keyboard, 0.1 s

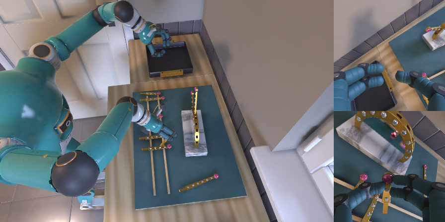R 4 749 425, 63 78 -2, 51 -43 -74, 9, tips 0 -16 130, 12 14 130, -12 7 131. L -14 592 761, 64 77 6, -36 36 -86, 18, tips 0 18 130, 12 -17 131, -12 -17 131. Base. Camera 853, -2 81 59, 100 2 0

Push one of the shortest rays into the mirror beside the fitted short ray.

R> d4 r2 w21 k2 q2 l4 x9 L> x1
